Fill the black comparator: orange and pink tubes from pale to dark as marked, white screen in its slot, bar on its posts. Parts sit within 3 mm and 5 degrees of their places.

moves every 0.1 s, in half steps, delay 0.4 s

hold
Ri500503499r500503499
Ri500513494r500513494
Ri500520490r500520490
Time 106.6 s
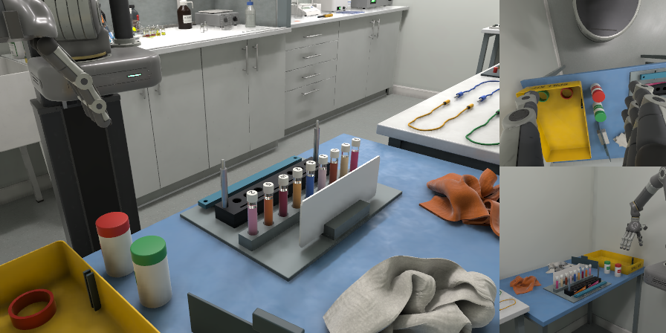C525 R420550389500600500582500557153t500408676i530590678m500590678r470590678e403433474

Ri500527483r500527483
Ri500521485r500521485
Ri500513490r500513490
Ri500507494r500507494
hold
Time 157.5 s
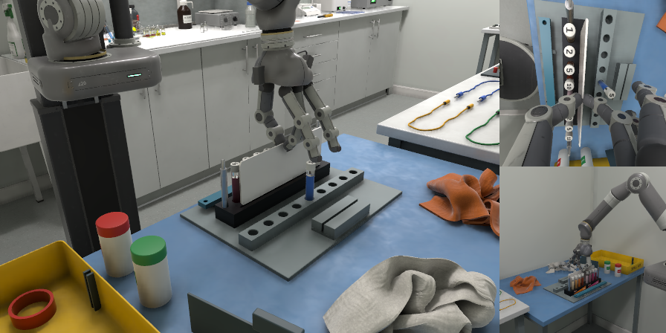C525 R515579437508599493571489430000t500488675i530595676m500508678r470595676e448446484

R500510500500500498500
R500510500
R498510500
R498510500
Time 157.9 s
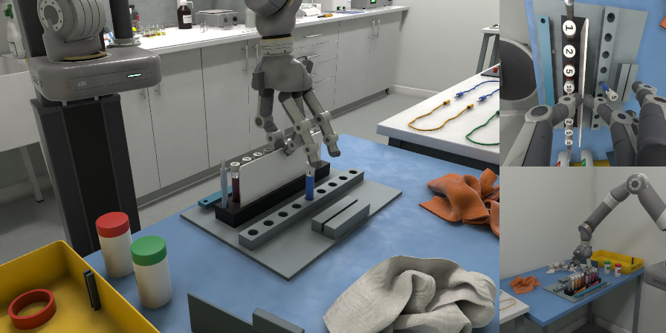C525 R515582437508599492571489430000t500488675i530595676m500508678r470595676e449447483

R500508500
hold
hold
R500498500t500510496m500484493
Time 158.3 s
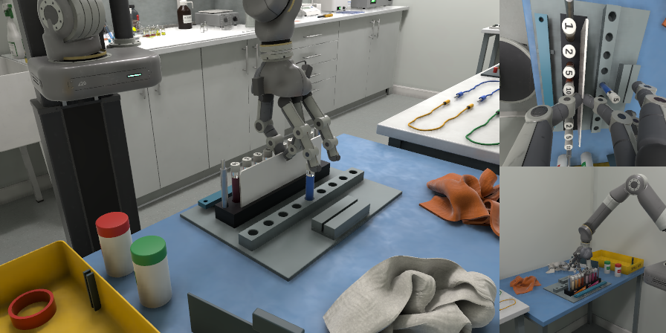C525 R515584437508599492571489430000t500488675i530595676m500508678r470595676e450448483

Rt500504498m500493497
R500496498t500499500m500501500
R500494498t500498500m500502500
R500488500t500497500m500503500
R498478500t500496500m500503500
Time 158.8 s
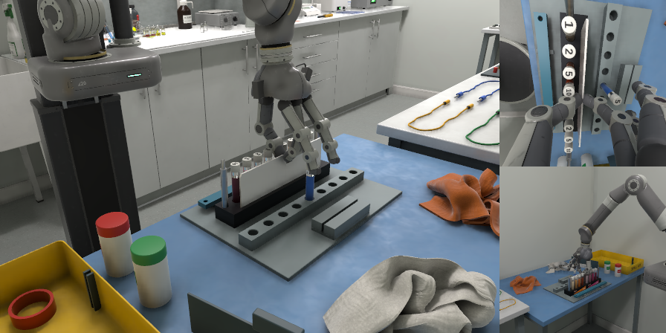C525 R515585437508599492570489430000t500488675i530595676m500508678r470595676e450448482

R498466500t500495500i500511494m500506500r500511494
R497456505t500497500i500517491r500517491
R489452514i500520488r500522486
R476456523i500516489r500516489
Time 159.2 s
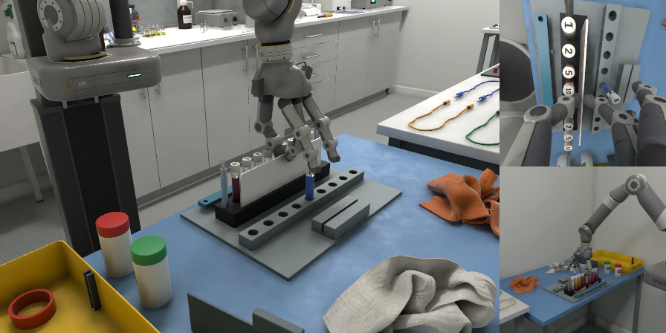C525 R515584437508599492570489430003t500485676i530595676m500511678r470595676e450447483

R474470523i500511491r500512491
R481484518i500508493r500507494
R490494510
Ri500503497r500503497
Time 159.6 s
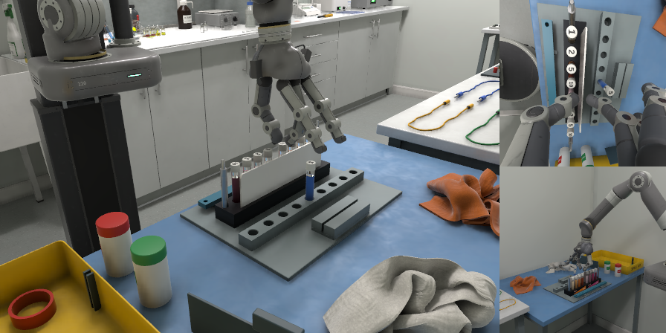C525 R515576437509599492570488430012t500481676i530608670m500516678r470608670e445443486

hold
Ri500501499
Rr500505496
hold
